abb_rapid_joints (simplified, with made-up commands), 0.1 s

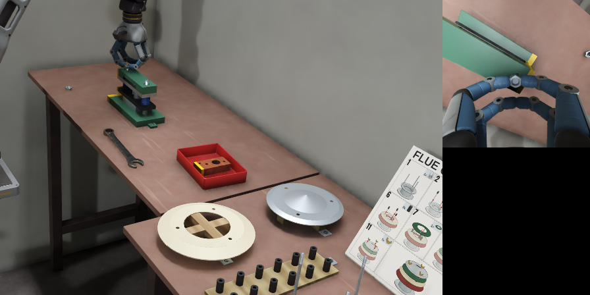R joints -20 30 90 0 60 -101, 857 199 980, 0 0 -100, -51 86 0, 13, tips 18 -15 130, 18 14 131, -18 5 126, -18 -6 127. Torso joints 359. Camera 25 -1435 1650, 54 71 -45, 83 -55 10
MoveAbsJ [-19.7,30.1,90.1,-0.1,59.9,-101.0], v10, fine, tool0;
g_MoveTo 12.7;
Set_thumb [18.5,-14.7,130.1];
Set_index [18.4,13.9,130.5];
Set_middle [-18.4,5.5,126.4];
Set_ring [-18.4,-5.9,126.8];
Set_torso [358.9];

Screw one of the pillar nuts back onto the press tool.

MoveAbsJ [-18.8,30.2,89.9,-0.1,60.0,-73.5], v60, fine, tool0;
g_MoveTo 0.0;
Set_thumb [18.5,-5.7,125.0];
Set_index [18.4,-2.5,121.0];
Set_middle [-18.4,-1.0,122.9];
Set_ring [-18.4,0.6,122.8];
